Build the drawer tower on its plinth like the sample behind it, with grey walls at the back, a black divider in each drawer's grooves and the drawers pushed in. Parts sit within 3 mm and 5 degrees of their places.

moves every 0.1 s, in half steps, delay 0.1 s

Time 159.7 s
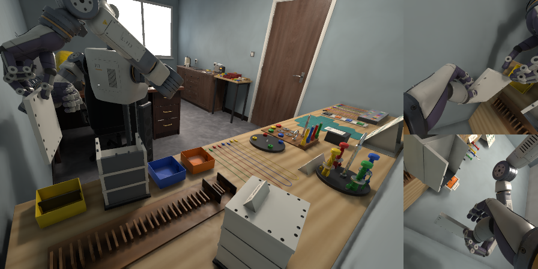C526 R400549374538500407593500538027t515526624i521568625m504568626r488569622l472570609e306582458 L409531352511596473593500537005t516463625i521442626m504444626r490460566l479461559e470532420

R502502468498492500500
R514502462
R519500459500498500500
R521500457e530474478
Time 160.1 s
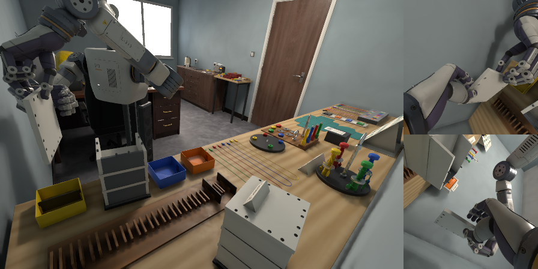C526 R401550368543499410590500543027t515526624i521568625m504568626r488569622l472570609e308579456 L409531352511596473593499537005t516463625i521442626m504444626r490460566l479461559e470532420

R521500457e524466477
R519500459e522464479
R518498464e524468481
R509500477e515480488
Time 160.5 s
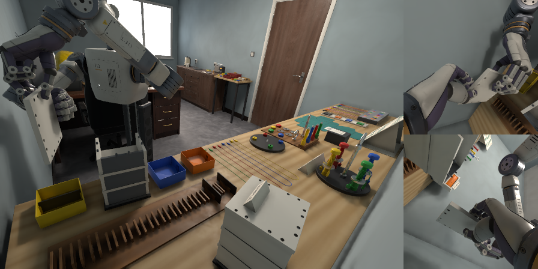C526 R405550359544499410590500544027t515526624i521568625m504568626r488569622l472570609e314573451 L409531352511596473593499537005t516463625i521442626m504444626r490460566l479461559e470532420

hold
hold
hold
hold
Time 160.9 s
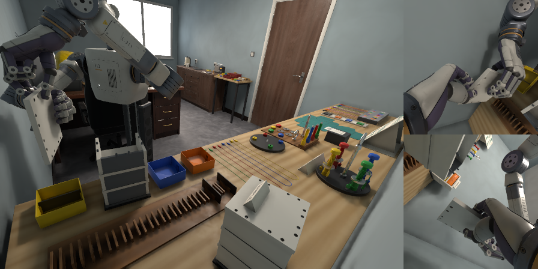C526 R407550356544499410590500544027t515526624i521568625m504568626r488569622l472570609e316571450 L409531352511596473593500537005t516463625i521442626m504444626r490460566l479461559e470533420

Rt501507500i500494500m500493500
Rt501513500m499493501
Rt501513500i500494500m499493501
Rt500508500i500494500m500492500
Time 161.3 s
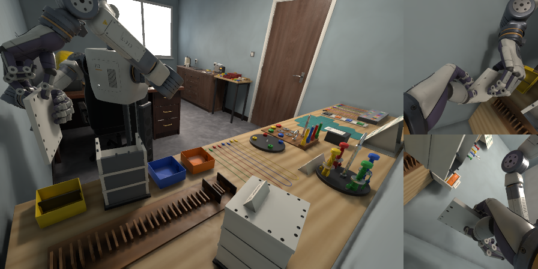C526 R407550356544499410590500544013t516534624i521563625m504562626r488569622l472570609e316571450 L409531352511596473593500537005t516463625i521442626m504444626r490460566l479461559e470533420

Rt500503500i500494500m501493499
Rt500503500i500494500m501491498
Rt500507499i500494500m501489496
Rt500511497i499494499m500489495
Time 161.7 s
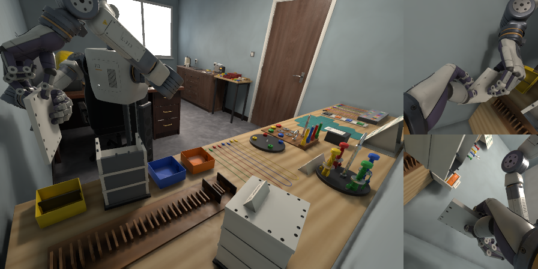C526 R407550357544499410590500544007t516535625i521558626m504557627r488569622l472570609e316571450 L409531352511596473593500537005t516463625i521442626m504444626r490460566l479461559e470533420

Rt500515495i499493499
Rt499514495i499491497
Rt499515495i499489496
hold
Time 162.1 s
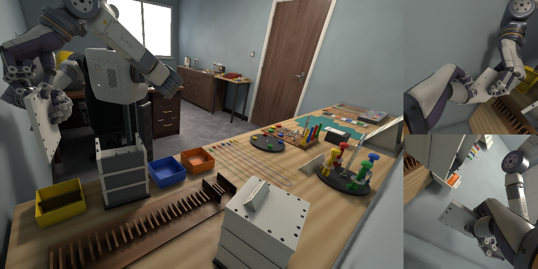C526 R407550357544499410590500544005t515535625i521555626m503556627r488569622l472570609e316571450 L409531352511596473593500537005t516463625i521442626m504444625r490460566l479461559e470532420

hold
hold
R500498500
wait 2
R500498500 Lt499499500i500501500m500501500
Lt501500500i500501500m500501500
Lt500502500i500498500m500498500
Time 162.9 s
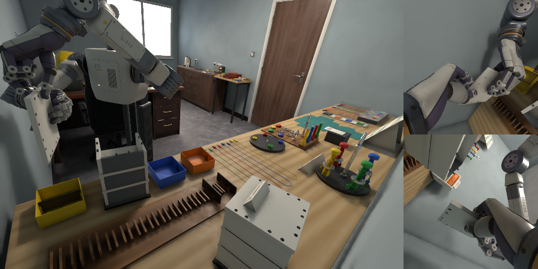C526 R407550356544499410590500544005t514535625i520555626m503556626r488569622l472570609e316571450 L409531352511596473593500537006t516463625i521442626m504444626r490460566l479461559e470532420

L500498500t500503500i499496500m500496500
L500476500t499505499i500494499m500493499
R500498500 L500450500i501496499m501494499
L506432503i502499500m501498500
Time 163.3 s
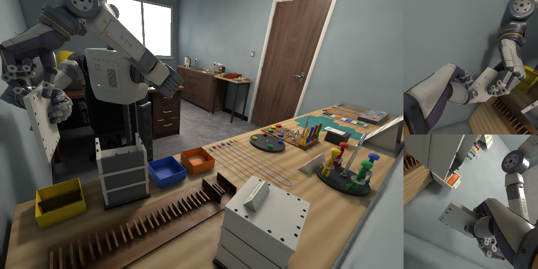C526 R407550356544499410590500544005t514535625i520555626m503555626r488569622l472570609e316571450 L409530351511596473593500537013t516467625i521438626m504440626r490460566l479461559e469531420

R502500502 L521438510500500502500t499500500i502501500m501500500
R520506502497500506500e503486494 L554472518502496504500m501501500e534486514
R541514503492500515500e507470487 L589510524506494503500
R551516508487500526500e498448482 L608536526508492503500
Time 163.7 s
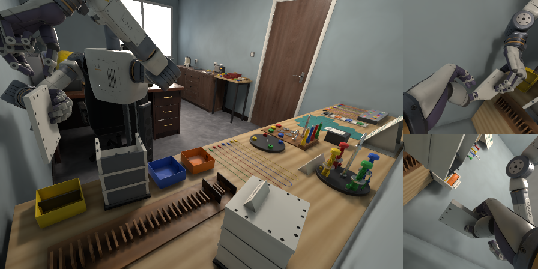C526 R408550357544499410590502544005t514535625i520555626m503555626r488569622l472570609e316570449 L414519353510596474593500537017t515469624i523437626m506437625r490460566l479461559e469525421

R546516517484500532500e490436481 L606544528509492505500
R533512522482500532500e484428482 L596546529509492505500
R525512525482500532500e482414484 L592546530506494503500
R525512527484500534500e490400485 L594550529506494503500
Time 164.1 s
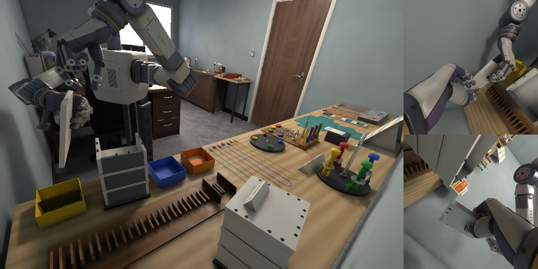C526 R417553359544498410587525542005t514535625i520555626m503555626r488569622l472570609e315558446 L435527359508598480590501543017t515469625i523438626m506437625r490460566l479461559e485532429

R525512527484500534500e499404490 L598552527508492503500
R525514527484498534500 L598554527509492505500
R523514528484498534500e514464496 L594556527508494503500
R519510528484500534500e516480498 L592556528508494503500
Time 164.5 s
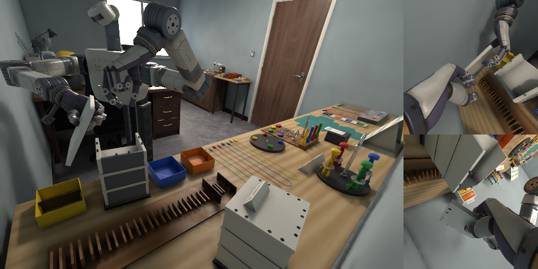C526 R422556365545497411578550537005t514535625i520555626m503555626r488569622l472570609e315539443 L455538365506599485588501547017t515469625i523438626m506437625r490460566l479461559e498539441

R518510530482500532500e516480498 L592556526506494503500
R517510528482500534500e522476497 L594558525506492503500
R519512528482500534500 L592558526506492503500
R518512530484500534500e522488499 L592560528506494503500
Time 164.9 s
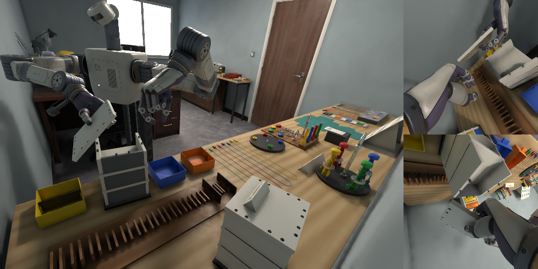C526 R426558371546497411563572530005t514535625i520555626m503555626r488569622l472570609e318535443 L474550371505599490586501551017t515469625i523438626m506437625r490460566l479461559e508540455

R516512530484500532500e522496499 L592562528506494503500
R515512528482500532500e526496499 L590564526506494503500e522486550
R515512528482500532500e526498499 L587564524506494503500
R514512531482500534500e528504499 L585566524506494503500
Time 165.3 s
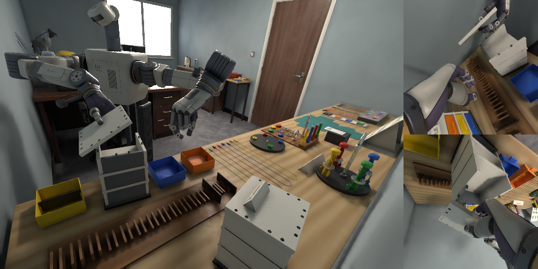C526 R429561377547497412544588520005t514535625i520555626m503555626r488569622l472570609e323533443 L493563376502600495583501555017t515469625i523438626m506437625r490460566l479461559e514539466

R512514531484500534500e532512498 L583570525506496503500
R514514531484500534500e528510501 L581574523504496502500
R512516531482500532500e530512501 L575576522
R510520533482500532500e528518501 L558572517502498500500
